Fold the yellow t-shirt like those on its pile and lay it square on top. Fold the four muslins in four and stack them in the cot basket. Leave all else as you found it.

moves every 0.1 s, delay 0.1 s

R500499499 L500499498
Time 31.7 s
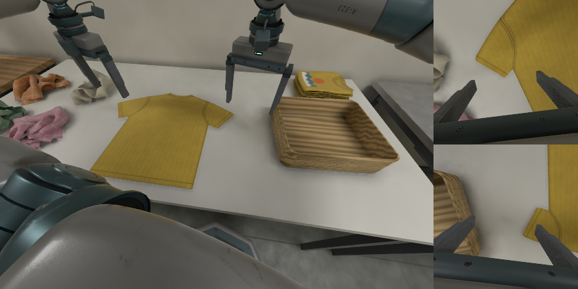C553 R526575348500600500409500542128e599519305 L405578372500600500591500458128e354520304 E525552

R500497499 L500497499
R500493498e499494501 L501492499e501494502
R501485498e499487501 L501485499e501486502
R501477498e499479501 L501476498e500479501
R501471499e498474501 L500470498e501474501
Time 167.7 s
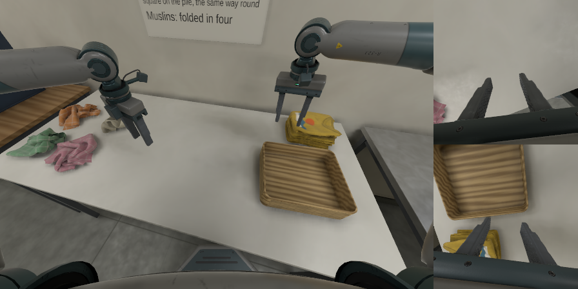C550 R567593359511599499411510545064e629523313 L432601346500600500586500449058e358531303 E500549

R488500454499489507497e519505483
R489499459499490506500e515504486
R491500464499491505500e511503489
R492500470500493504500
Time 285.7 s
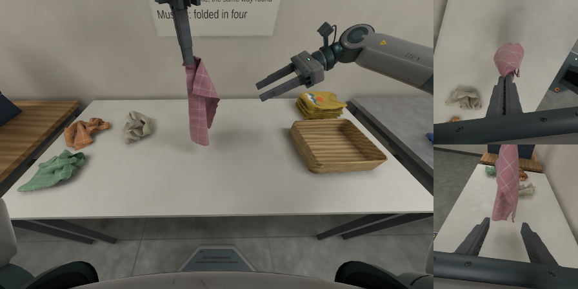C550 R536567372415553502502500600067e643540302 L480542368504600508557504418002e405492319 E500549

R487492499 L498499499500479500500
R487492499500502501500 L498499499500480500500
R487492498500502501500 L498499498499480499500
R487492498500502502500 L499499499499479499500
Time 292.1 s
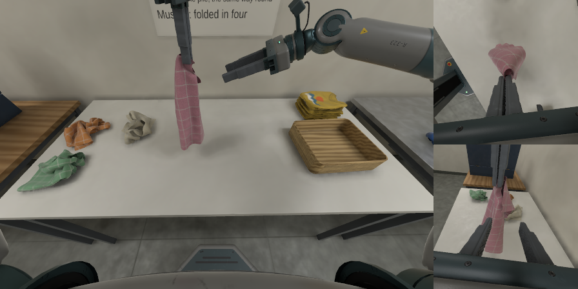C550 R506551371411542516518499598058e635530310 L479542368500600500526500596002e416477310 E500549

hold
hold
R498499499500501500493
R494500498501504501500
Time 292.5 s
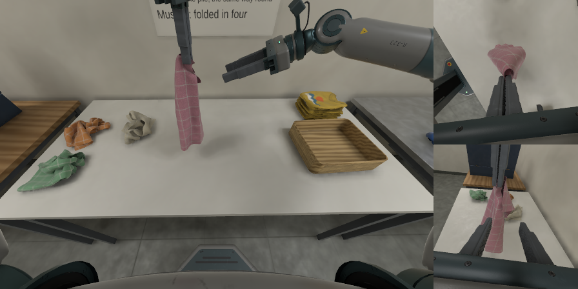C550 R506551371411542516518499598058e635530310 L479542368500600500526500596002e416477310 E500549

R488501497501507503492
R481502495502511506500
R476502493503514508491
R475502492503514508500
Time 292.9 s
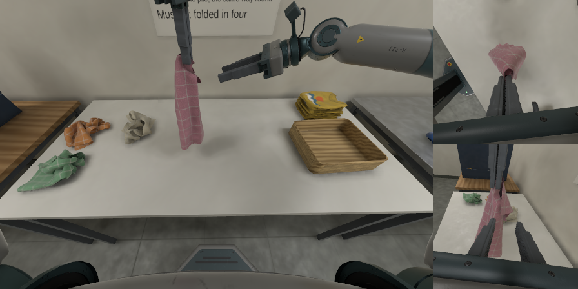C550 R503552371411539523525499597043e635527309 L479542368500600500526500596002e416477310 E500549

R476500490502511507500
R481500492502510506496
R484500494502510506500
R489501498502510504500
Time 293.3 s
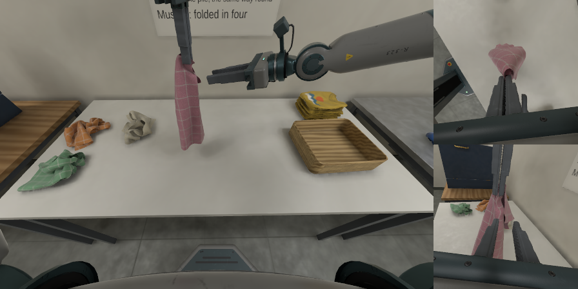C550 R494553368412529538539500592030e625503306 L479542368500600500526500596002e416477310 E500549

R494501500501508503500
hold
hold
hold
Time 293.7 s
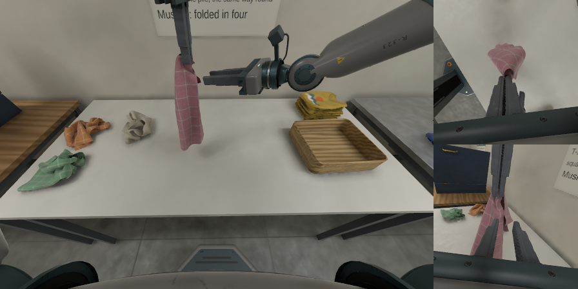C550 R493553368415525545547500588030e612487305 L479542368500600500526500596002e416477310 E500549

hold
hold
hold
hold
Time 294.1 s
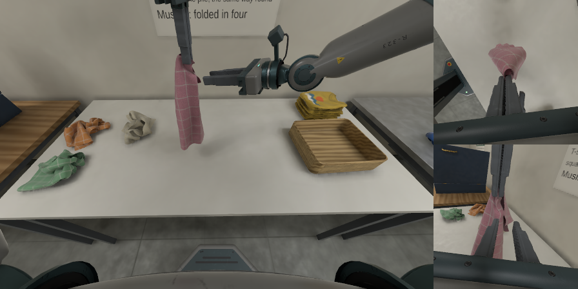C550 R493553368415525546547500588030e611487305 L479542368500600500526500596002e416477310 E500549

hold
hold
hold
hold
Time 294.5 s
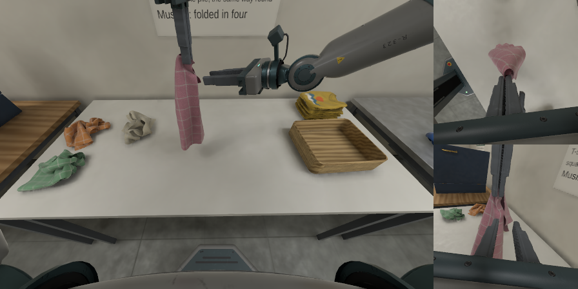C550 R493553368415525545547500588030e611487305 L479542368500600500526500596002e416477310 E500549

hold
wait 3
R499500500500500500504e504507505
R499502503500500500514e506512507 Le500504505
R499504508e508519511
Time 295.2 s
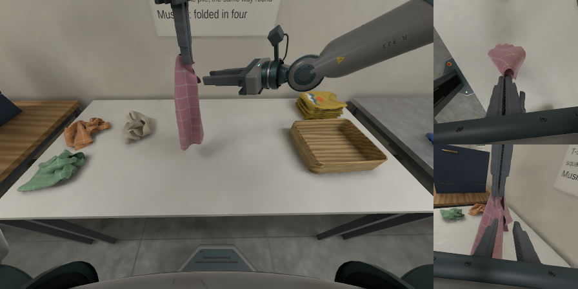C550 R493553368415525545547500588034e612487305 L479542368500600500526500596002e416477310 E500549

R498507512500500500506e508524514
R493508515e504525518
R487509516e497524521
R480507514e487516521 L499499498500501500500
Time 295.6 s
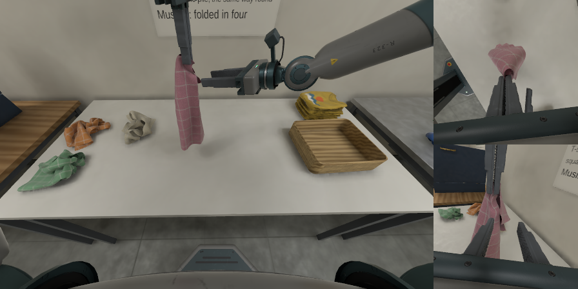C550 R492556372415525545547500588050e614493309 L479542368500600500526500596002e415478311 E500549

R477506510e480508519 L499499498500502500500
R480503505e481502514 L499499498500508500500
R487501502e486500509 L499499499500513500500
R493500499e492501506 L499499499500517500500
